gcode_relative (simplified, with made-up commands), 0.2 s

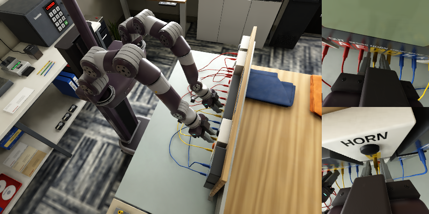R 616 -197 235, 64 0 -77, 0 -100 0, 28. L 620 38 121, 64 0 -77, 0 -100 1, 28. Base. Camera 610 -561 1031, -29 47 -84, 92 36 -12

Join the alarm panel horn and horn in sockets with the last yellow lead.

T1 G91 G1 X-0.8 Y0.2 Z0.8
T2 G91 G1 X-0.9 Y0.1 Z1.0
M100 (base) -0.3 0.0 0.0
